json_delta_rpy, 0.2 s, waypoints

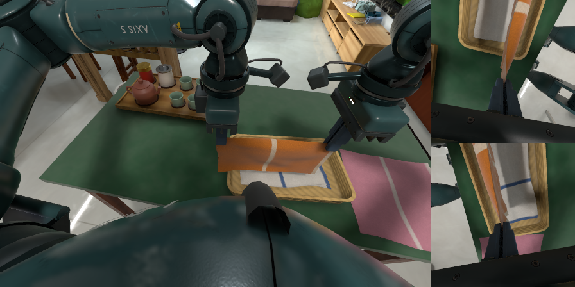R 367 -170 175, 0 0 -100, 99 13 0, 3. L 333 52 177, 0 0 -100, -99 -14 0, 3. Base. Head 12 52. Camera 103 16 455, 60 13 -79, 21 -98 0

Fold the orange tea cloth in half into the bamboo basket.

{"right": {"position": {"x": -10.3, "y": -32.8, "z": -1.0}, "rotation": {"roll": -0.2, "pitch": 0.2, "yaw": 0.0}, "grip": 0.05}, "left": {"position": {"x": -10.4, "y": -32.9, "z": -1.0}, "rotation": {"roll": -0.1, "pitch": 0.0, "yaw": 0.0}, "grip": 0.04}}
